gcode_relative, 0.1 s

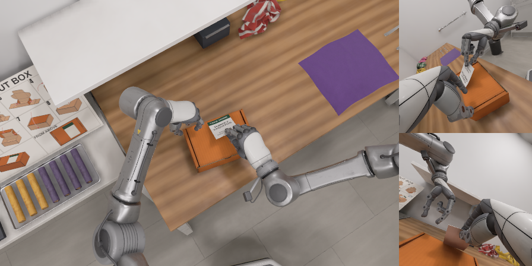R 676 31 152, 70 35 -62, 64 8 77, 0, tips 18 44 133, 18 56 135, 7 49 68, -11 47 60. L 714 150 142, -10 -1 -99, -12 99 0, 21, tips 14 -25 134, 17 -76 135, 7 -47 80, -11 -44 72. Base. Camera 360 159 1136, 32 -4 -95, -21 -98 -3

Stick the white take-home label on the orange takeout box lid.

T1 G91 G1 X-4.4 Y-0.3 Z-5.0
T2 G91 G1 X3.3 Y-14.9 Z-1.3 A0.1 B0.5 C0.0 S20.5
